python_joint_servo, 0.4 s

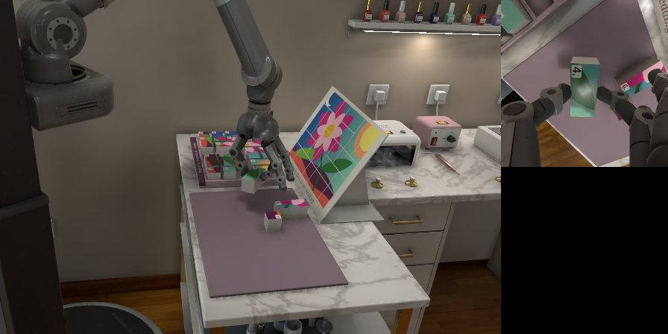R joints 3 51 -33 113 43 37 -14, 476 -249 116, 0 0 -100, 36 -93 0, 33, tips 0 -30 175, 30 95 176, 0 26 177, -30 95 176. Torso joints 869. Base. Camera -403 -1050 717, 66 61 -44, 70 -71 6
arm.servo_j([0.054, 0.886, -0.573, 1.979, 0.752, 0.644, -0.239])
arm.gripper.move(0.033)
arm.move_thumb(0.000, -0.030, 0.175)
arm.move_index(0.030, 0.095, 0.176)
arm.move_middle(0.000, 0.026, 0.177)
arm.move_ring(-0.030, 0.095, 0.176)
torso.move(0.869)
base.move(0.000, 0.000, 0.000)

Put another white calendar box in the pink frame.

arm.servo_j([-0.117, 0.893, -0.516, 1.907, 0.650, 0.648, -0.324])
arm.gripper.move(0.018)
arm.move_thumb(0.000, -0.021, 0.173)
arm.move_middle(0.000, 0.014, 0.174)
